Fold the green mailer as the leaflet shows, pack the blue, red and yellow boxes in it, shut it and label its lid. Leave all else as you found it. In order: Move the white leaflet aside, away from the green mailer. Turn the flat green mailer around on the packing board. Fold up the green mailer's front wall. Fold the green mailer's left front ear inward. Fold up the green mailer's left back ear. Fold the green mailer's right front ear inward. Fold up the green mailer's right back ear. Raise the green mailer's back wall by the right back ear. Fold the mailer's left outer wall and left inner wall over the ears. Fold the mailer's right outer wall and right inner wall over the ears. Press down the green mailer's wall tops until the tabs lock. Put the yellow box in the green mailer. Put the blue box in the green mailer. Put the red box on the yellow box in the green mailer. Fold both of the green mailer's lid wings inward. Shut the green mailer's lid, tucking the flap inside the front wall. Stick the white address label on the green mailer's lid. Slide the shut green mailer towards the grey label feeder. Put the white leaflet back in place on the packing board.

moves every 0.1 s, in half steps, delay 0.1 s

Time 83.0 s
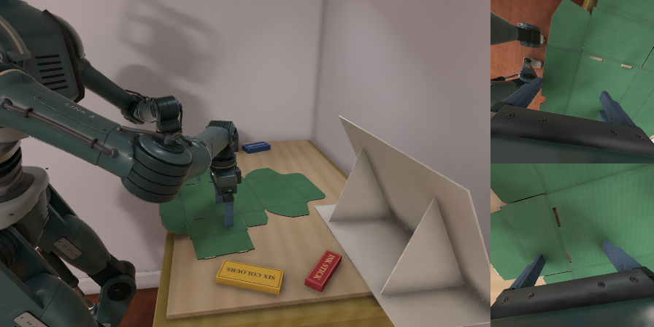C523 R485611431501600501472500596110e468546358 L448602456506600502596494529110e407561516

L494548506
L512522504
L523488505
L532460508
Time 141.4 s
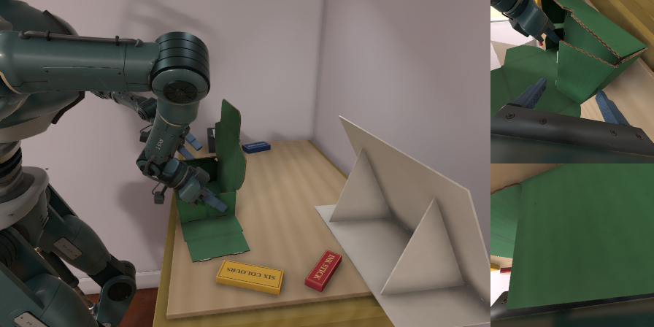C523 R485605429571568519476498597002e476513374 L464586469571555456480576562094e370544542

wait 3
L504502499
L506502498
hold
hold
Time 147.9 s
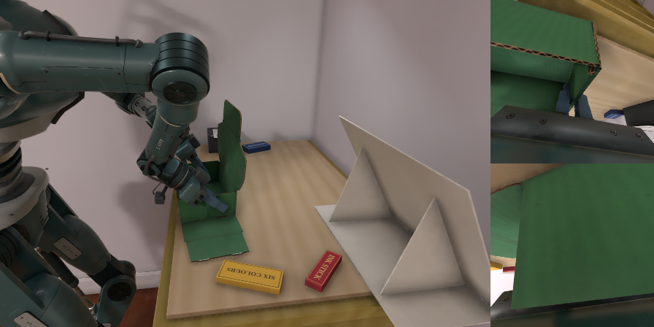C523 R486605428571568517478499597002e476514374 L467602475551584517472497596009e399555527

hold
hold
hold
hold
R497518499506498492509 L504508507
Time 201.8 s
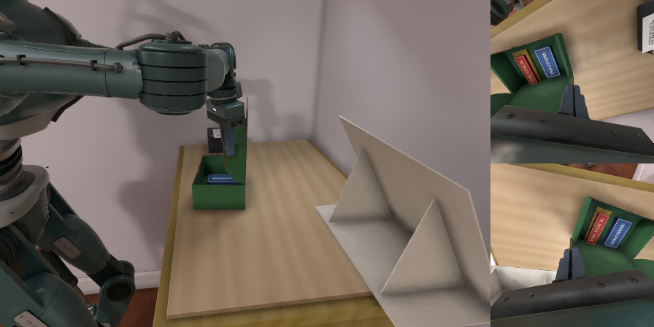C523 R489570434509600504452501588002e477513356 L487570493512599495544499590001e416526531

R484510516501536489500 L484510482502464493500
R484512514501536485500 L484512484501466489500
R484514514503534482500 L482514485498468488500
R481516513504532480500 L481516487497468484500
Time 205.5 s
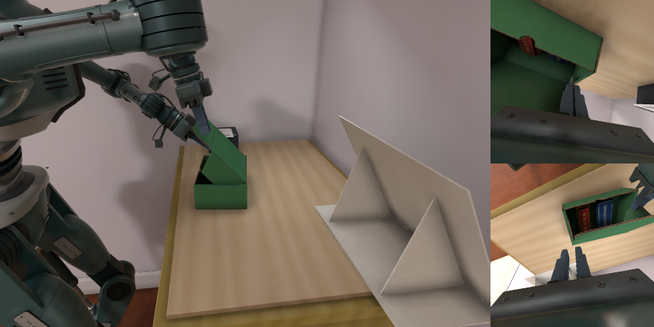C523 R475558441525597505498495600013e476497364 L473585485578562503486512598001e382543540

R489506582501500516500
R494504538
hold
hold
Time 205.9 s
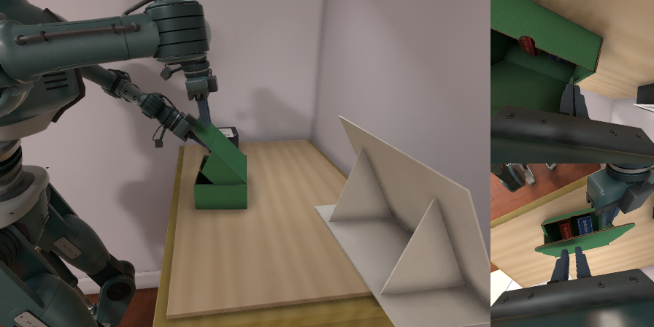C523 R473558458513599506499494600013e474500379 L473585485578562503487512598001e382543540

hold
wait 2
R502502499
hold
hold
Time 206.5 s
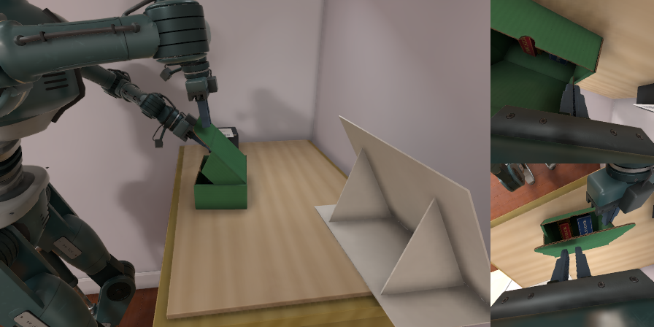C523 R473559458514599507499493600013e474500379 L473585485578562503487512598001e382543540

hold
R496510501500500500487 L501504502499500503529
R492518503 L496502501501500504500
R494514502 L479498505508508510500
L461490511516518516500
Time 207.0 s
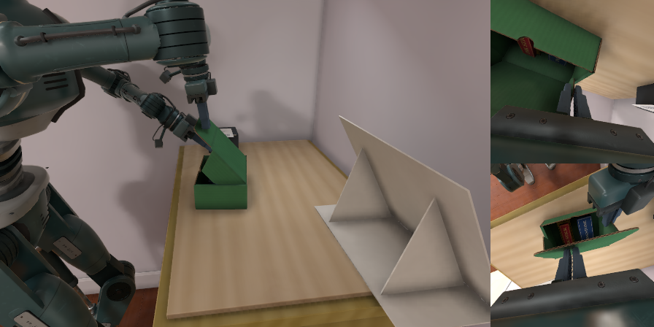C523 R472561458514599507499493600000e475501379 L473586485577563504486511598012e382543541

L460486526514518523500
L469480540510512528500
L484468546504506532500
R496504501 L496454544499502536500
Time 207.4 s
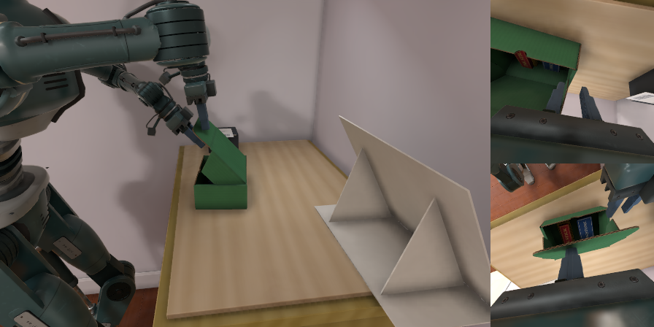C523 R472561458514599507499493600000e475501379 L465583490566575502497500600030e378534545

R483520499 L512436530498500537500
R470538499 L527428510498500537500e571472491
R466548499 L549458488493500536500e597488476
R466552499 L570498475491502537500
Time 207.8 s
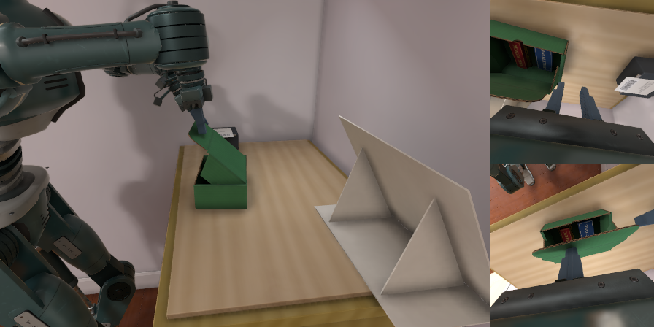C523 R469565458514599507499493600000e475503380 L467570497544590501498500600030e386526546

R472554499 L578520470489502535500
R477554499 L580524467490502533500
R478556499 L571526459492502532500
R482552497 L563528449493502530500
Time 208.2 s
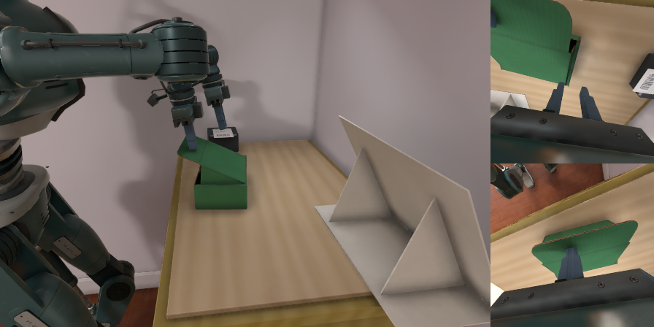C523 R462577458514599507499493600000e474509382 L483572491518598493499507600030e411527535

R489532499 L547534434493502523500
R496510499 L532538418496502518500
L523540410497502518500
L522540408497500518500
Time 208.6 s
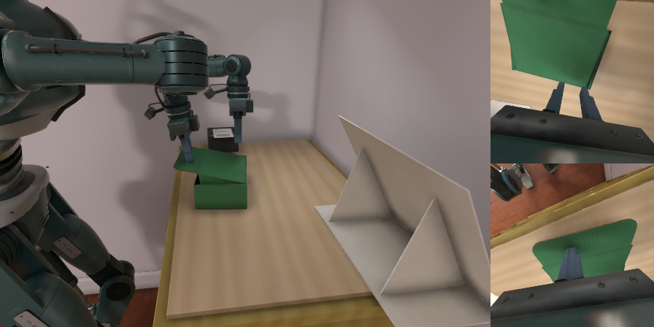C523 R460584458514599507499493600000e474513383 L494579476498599488499512599030e429529517

L522540408497500516500e549504406
L521536413498502513500e542498404
L513520449500502506500
L503508484499500503500
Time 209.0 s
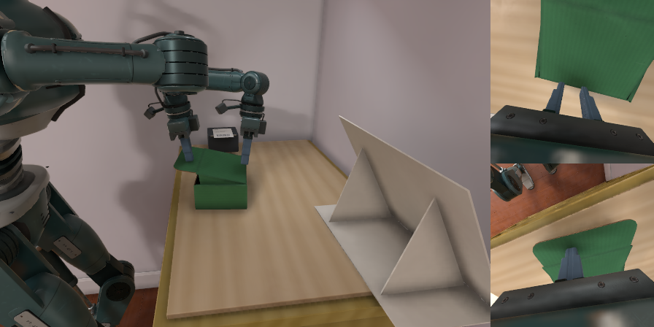C523 R459584458514599507499493600000e474513383 L498588456484598486499514599030e439530496

L501502502
hold
hold
L501512502
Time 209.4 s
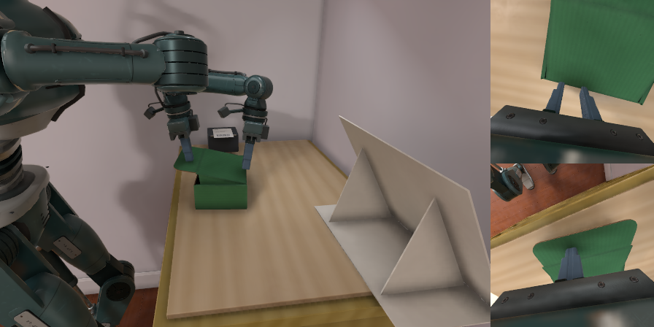C523 R459584458514599507499493600000e474513383 L499589454483598486499514599030e440530493

R496506501 L498524501
R479534501 L497530499
R463564502 L497526499
R469572502 L500516500
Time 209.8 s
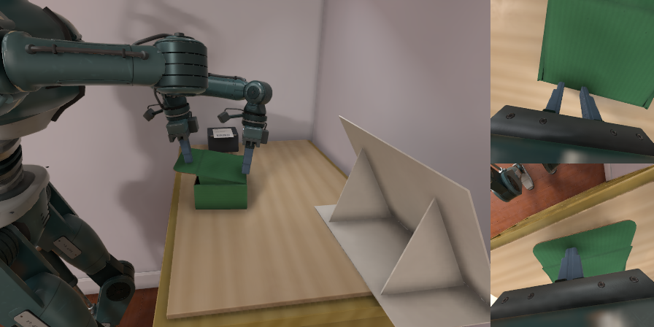C523 R458587458514599507499493600000e473514384 L498593453483598486499514599030e440532492

R488570502
R502572499
R502574499
R502524499 L500510500
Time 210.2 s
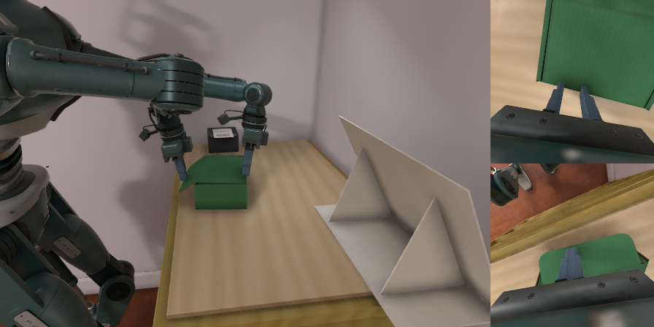C523 R454601458514599507499493600000e471522387 L498593453483598487499513599030e440532492

R502476499 L500508500
R509448501500500500500 L501506502
R517444501 L501506502
R526454502 L503504501
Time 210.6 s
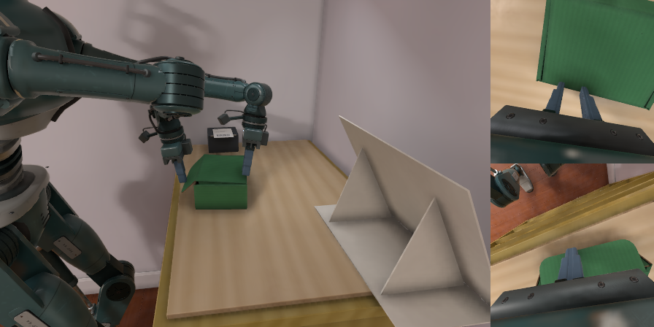C523 R454597458513599507498493600000e472520386 L499593453484598486499514599030e440533492

R536466501 L503502501
R544478500499500498500 L503500501
R547488501501500496500 L502498499
R549496502501502489500
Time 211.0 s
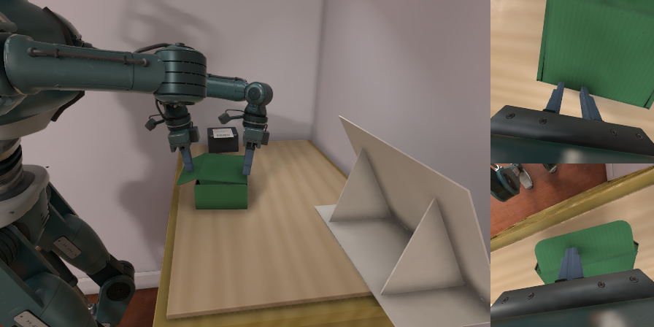C523 R460591458514599507498493600000e473517384 L499593454483598486499514599030e440532491

R547502501501502483500 L500500500
R532514500500500481500
R513526500500500481500
R500530500500502481500
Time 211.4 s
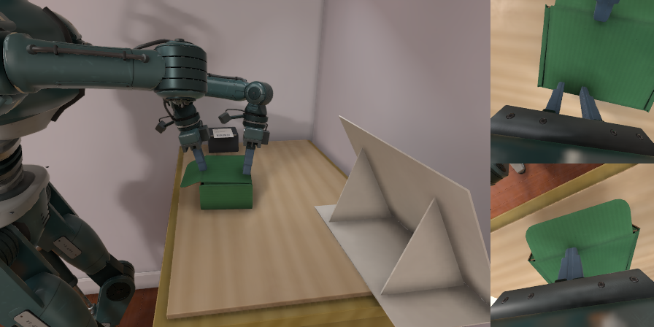C523 R469592459526596507498493600000e473515385 L499593453484598486499514599030e440532491

R496538499499502484500
R496540499499500492500
R496542499
hold
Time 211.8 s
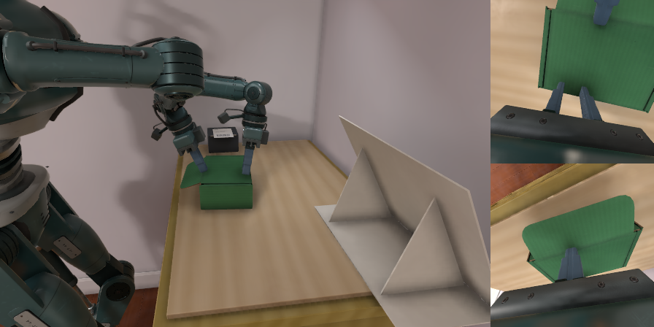C523 R469592459538592507499493600000e472515388 L499593453484598486499514599030e440532491

hold
hold
hold
L508504504
hold
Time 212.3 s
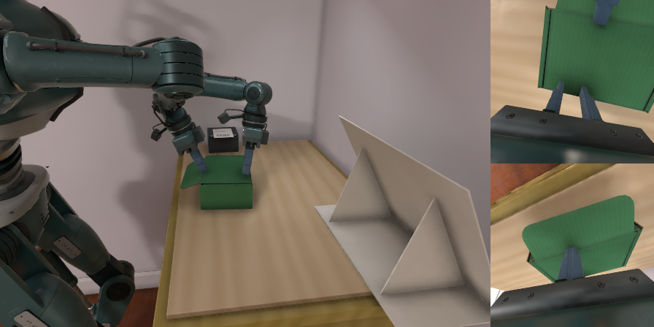C523 R469592459538592507498493600000e472515388 L499593453484598486499514599030e440532491

hold
hold
R496534499 L512496504
R496526499 L518488504500498500500
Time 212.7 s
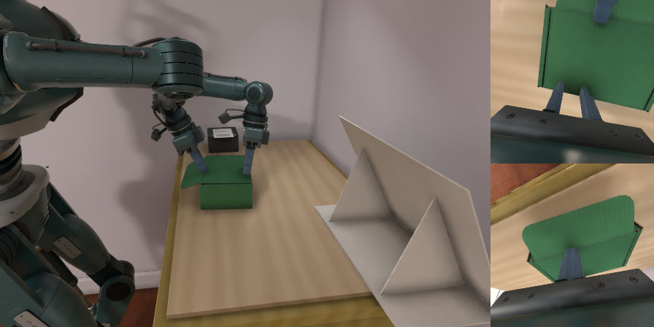C523 R469592459538592507498493600000e472515388 L499593453484598486499514599030e440532491

R496518499 L522492503500496500500
R496508499 L523502505500494500500
R492490501 L516516503
R487472500500498506500 L504524501
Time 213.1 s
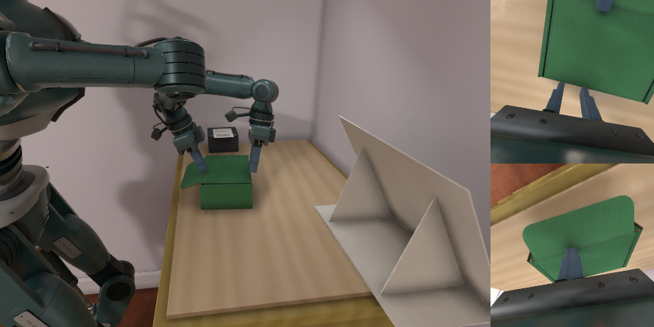C523 R469592459536593507499493600000e472515388 L504592455484598486495514599030e442530487

R481466500500498513500 L500516500
R474476498499496522500 L500508500
R472486497499494530500
R472490497499494530500
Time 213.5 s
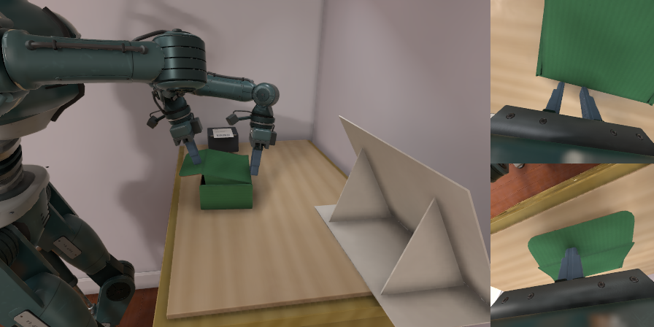C523 R464586458525597507497494600000e473512385 L504594454484598486496514599030e442530484

R482496497500496519500
R494500500
hold
hold
hold
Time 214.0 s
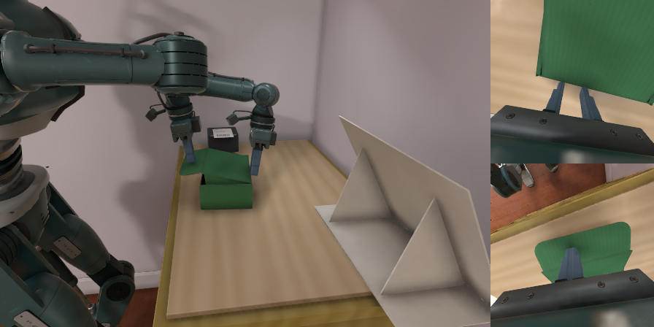C523 R461585458514599508495493600000e474513383 L504594454484598486496513599030e442530484

R487530498497500499500 L498510501
R472558499496502495500 L498512501
R478568499497502492500
R493566498499500492500
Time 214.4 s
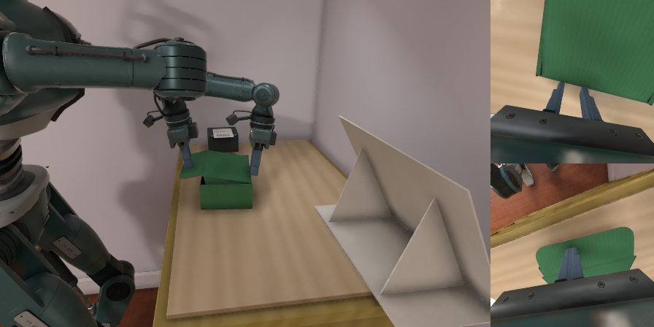C523 R458591458515599506496495600000e473516385 L504594454484598486496513599030e442530484

R502562499499500492500
R504558499499500492500
R508552499500500494500
R512548498
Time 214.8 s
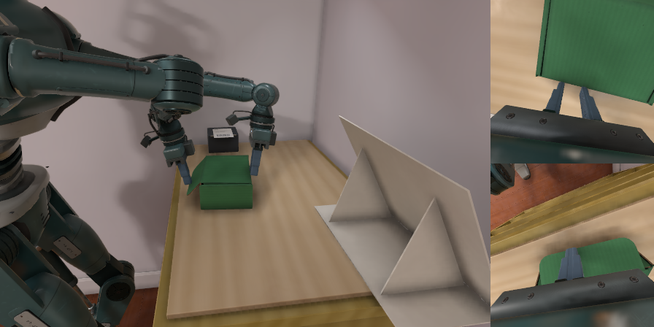C523 R457603458522597506496495600000e471522388 L504594454484598486496513599030e442530484

R509540497500500500500
R509530497
hold
hold
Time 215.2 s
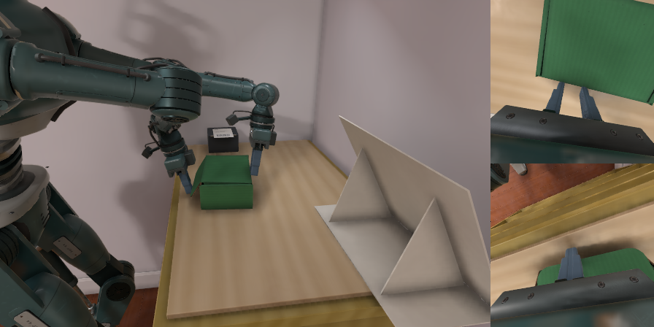C523 R458609458524597506495495600000e470525389 L504594454484598486496513599030e442530484

R502504499
R499504498
R497492499
R500474500
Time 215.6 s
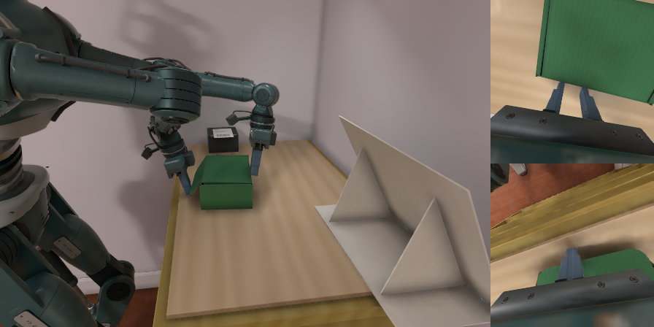C523 R457609458524597506495495600000e470526389 L504594454484598486496513599030e442530484

R504458501
R507448502
R513446502
R518452503
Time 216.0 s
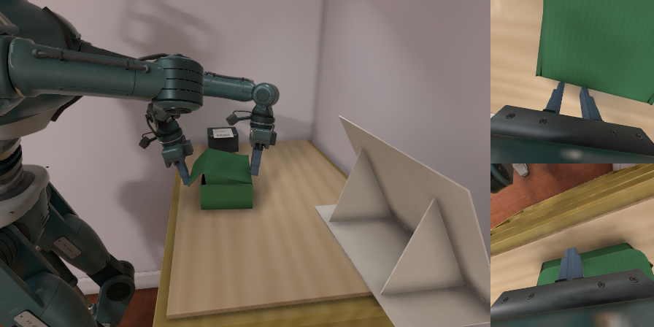C523 R457600457523597506495495600000e471521388 L504594454484598486496513599030e442530484

R513470502
hold
R507498502
hold
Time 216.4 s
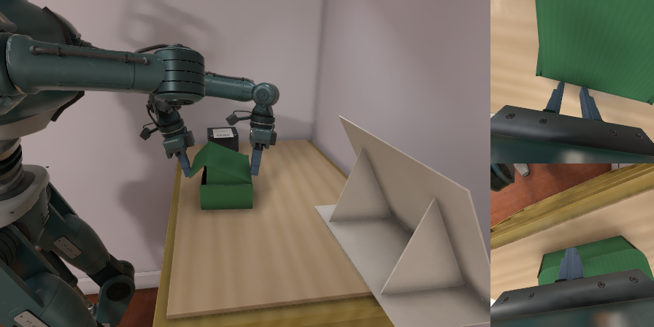C523 R458595457524597506495495600000e472517387 L504594454484598486496513599030e442530484

hold
hold
R518484503 L496514499
R532472502
R544476504
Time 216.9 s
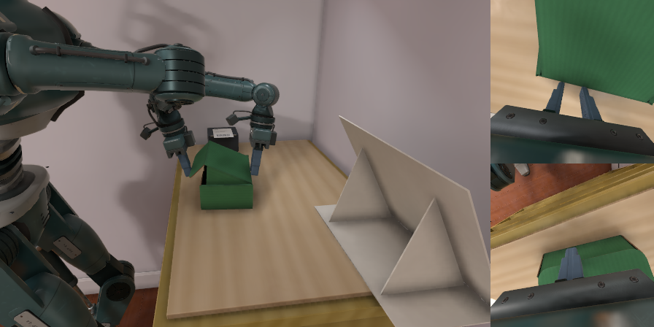C523 R459594458524597506495495600000e472517387 L504594454485598486496513599030e442530484

R550486504
R554492503501500497500
R552500504501500496500 L494512500
R535514503501500491500
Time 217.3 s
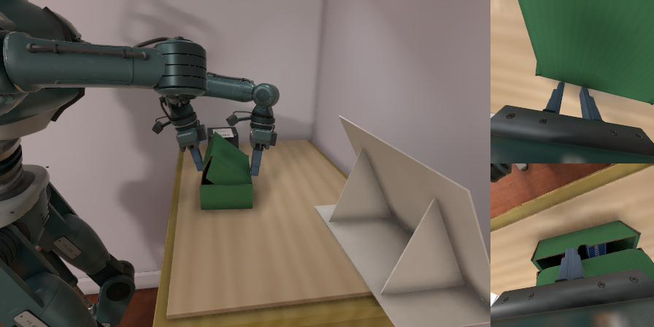C523 R468591458524597506495495600000e473514384 L505594454485598486496513599030e442530484

R515526501500502487500
R502532499499502485500
R497526499500500487500
R497516499501500491500
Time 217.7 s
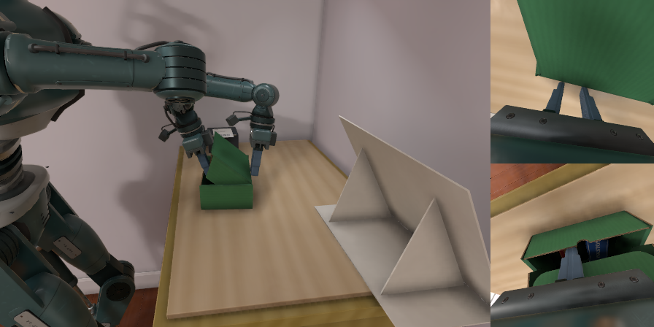C523 R473595458532594506496495600000e473516386 L505594454485598486496513599030e442530485

R500506500
hold
hold
R501502502501500497500 L496494499
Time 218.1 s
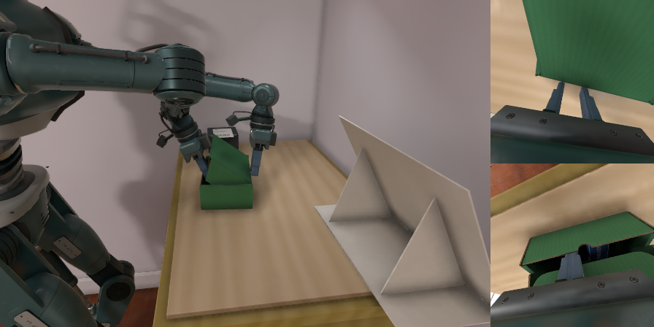C523 R472597458536593507496494600000e472517387 L505594454485598486496513599030e442530485

R502502506503500495500 L494476500
L474456498
L452448495
L446466497e480502566
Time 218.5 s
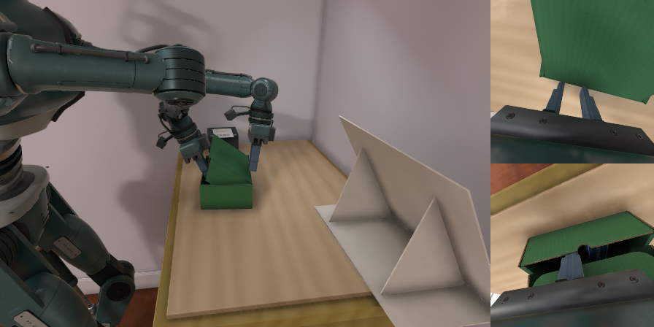C523 R472597459538592508496493600000e472517388 L502589454484598486496514599030e441530490

L455488498
L468504498
L483516499
L489522499
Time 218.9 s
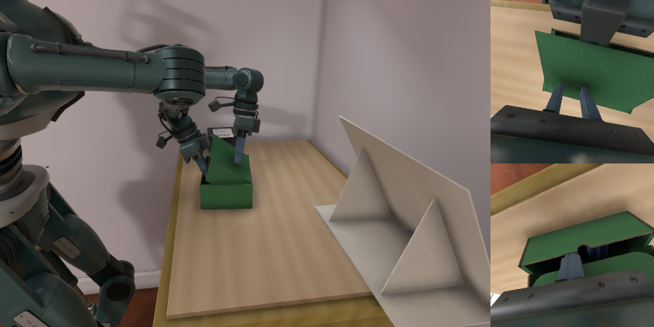C523 R472597459538592508496493600000e472517388 L493585454485598486496514599030e437531501

L487528500
L489526499
hold
hold
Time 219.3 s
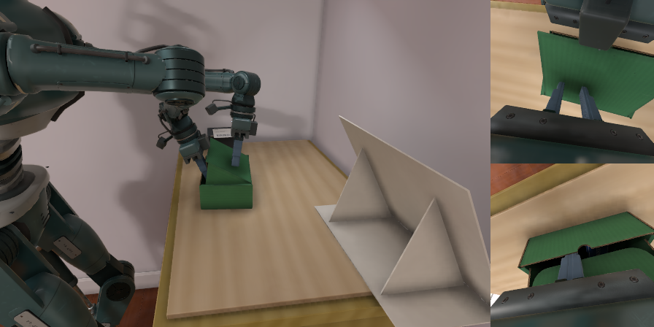C523 R472598459538592508495494600000e472517388 L491587454485598486496513599030e436533502

hold
L498510501
hold
hold
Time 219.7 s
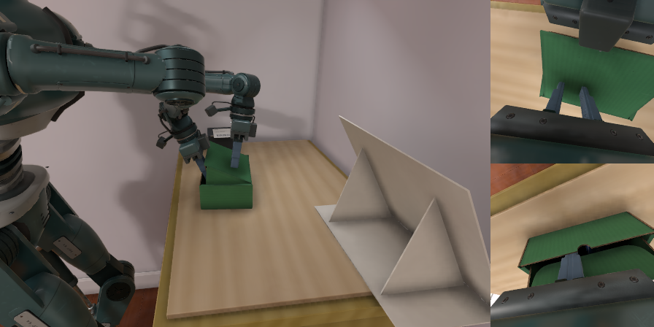C523 R472597459538592508495493600000e472517388 L491588454484598486496513599030e436533502

L498514501
R502496499 L496520501
R496486501 L497518503
R492476501
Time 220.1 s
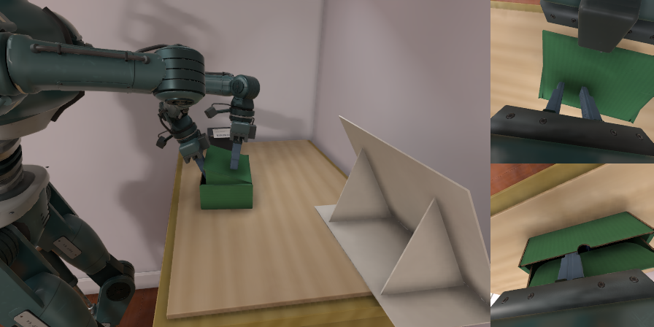C523 R472597459538592508495493600000e472517388 L490589454484598486496514599030e436534502

R490468501
R485468501 L499512503
R458470495 L499514503
R434470484 L499516503
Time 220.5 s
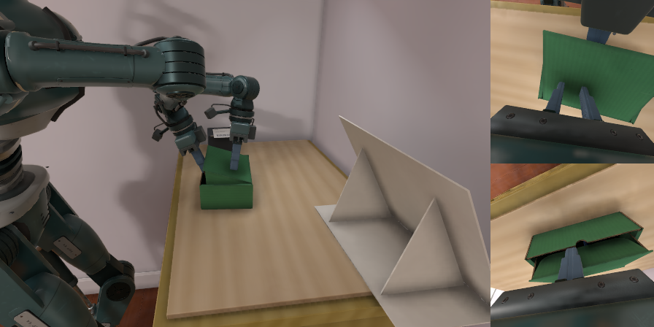C523 R469591459538592508495493600000e472514388 L490589454484598486496514599030e436534502

R431470458499500498500 L499518503
R446472438 L499522503
R470484455 L499528503
R490496484 L501530502
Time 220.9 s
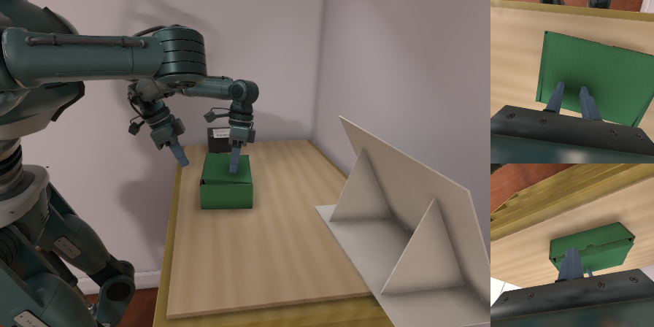C523 R456584451539592508495493600000e473510385 L490592454484598486496514599030e435536502

L501524502
hold
hold
hold
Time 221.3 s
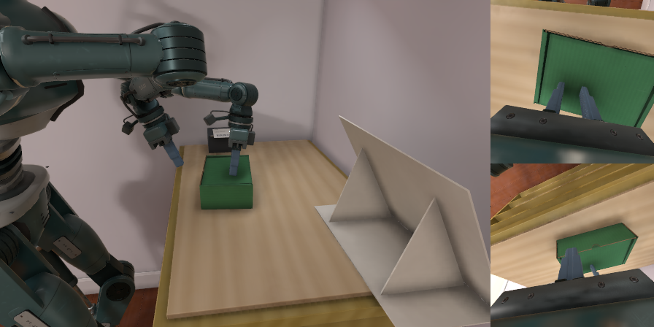C523 R454584449539592508496493600000e473509384 L490593454485598486496513599030e435536501

R503502501
R503502503
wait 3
R503502501500500500535 L499490503
L498462507501502502500
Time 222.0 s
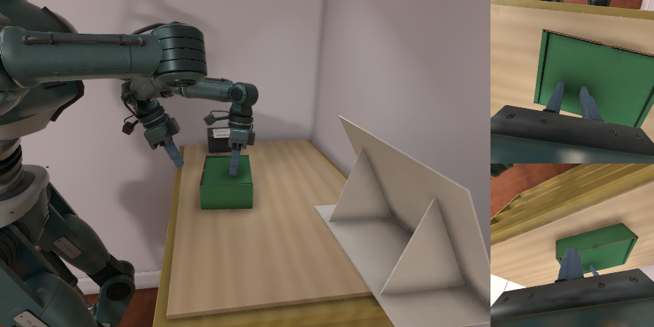C523 R455584449539592508496493600000e473509385 L490593454485598486496513599030e435536502

L495460535513502496500
L489480567528504490500e490474539
L487496582534504489500e487474542
R507500496499500504500 L490498583534504489500
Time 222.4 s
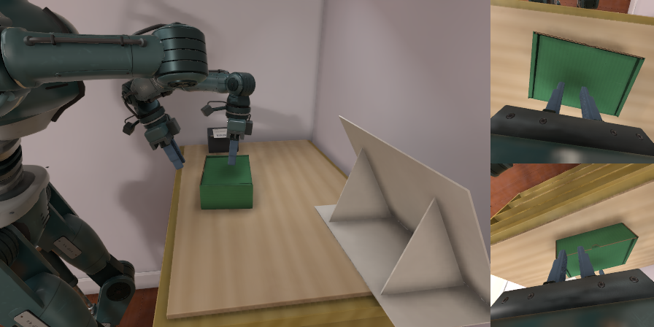C523 R455584449539592508496493600026e473509385 L488587462488599498498502600030e434532507

R535496480497500518500 L487498582535504490500
R568492463496500531500 L487498582535504490500
R582492456496500537500 L489498582536502488500
R582492456496498537500 L488498584536502488500
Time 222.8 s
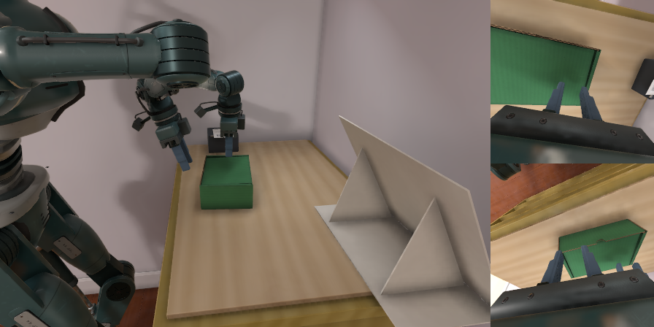C523 R465583443524597505496495600035e477508369 L486587482498596527500473596030e429528517

R580492454496498537500 L487498582534504489500
R582490454496498537500 L487498582534504487500
R584492455495498535500 L488498584535504486500e475486532
R576494458494498534500 L488498584535504486500e476486529
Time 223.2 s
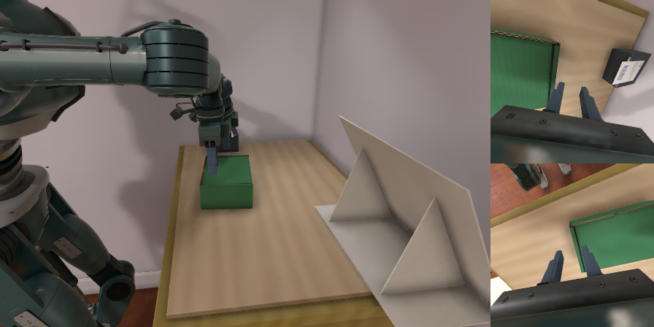C523 R481581435499600502497498600035e477510359 L483586498508587548498452587030e425526523

R544496475497498522500 L488498584535504486500
R515498493 L486498583534504487500
L486498583534502487500
R498500501 L487506580530502488500
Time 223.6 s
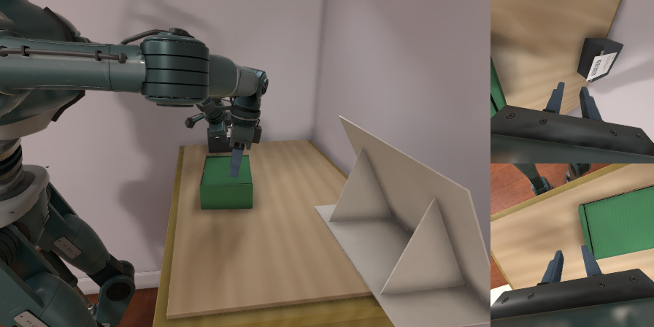C523 R492580429482598500496500600035e477512358 L481586517518570569494431572030e419524529

L491526568519502494500
L493542555508500497500e484510510
L494530534
hold
